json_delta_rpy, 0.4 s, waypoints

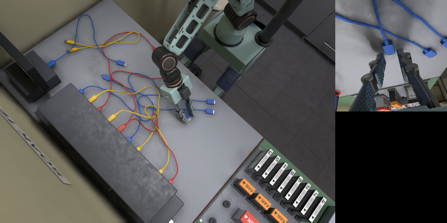R 499 150 851, -1 57 -82, -100 -3 0, 27. Base. Camera 851 229 1786, -31 -15 -94, -69 71 12

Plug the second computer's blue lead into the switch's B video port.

{"arm": {"position": {"x": 0.2, "y": -11.2, "z": -7.0}, "rotation": {"roll": 0.0, "pitch": -0.1, "yaw": -0.1}}}
